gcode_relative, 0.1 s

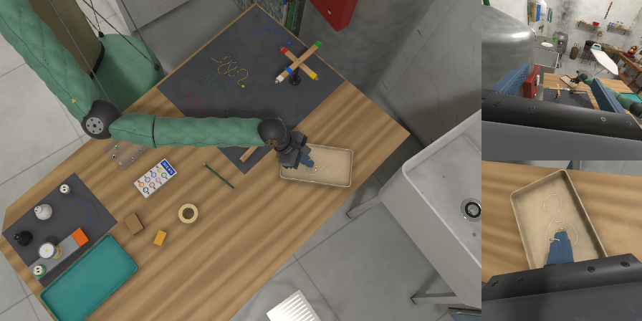R 1095 -352 30, 67 -1 -74, -2 -100 0, 0. L 621 247 582, 81 -57 -11, -58 -82 -2, 110. Camera 1028 -788 1305, -11 28 -95, 95 33 -1

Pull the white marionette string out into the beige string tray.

G4 P0
